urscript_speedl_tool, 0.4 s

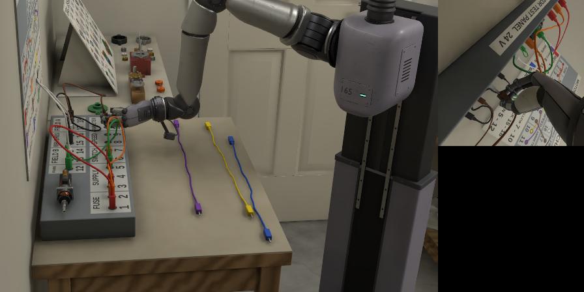R -246 725 1680, -92 15 35, -37 -9 -93, 8, tips 13 28 105, 21 48 106, 6 49 105, -8 36 47. Base. Camera 1700, 2 42 91, 100 -5 0

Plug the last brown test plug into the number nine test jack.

speedl(in_tool([0.031, -0.004, 0.005, 0.00, 0.00, 0.00]), a=5)
rq_move(255)
set_thumb([0.000, 0.000, 0.000])
set_index([0.000, 0.000, 0.000])
set_middle([0.000, 0.000, 0.000])
set_ring([0.000, 0.000, 0.000])
set_base([0.000, 0.000, 0.000])
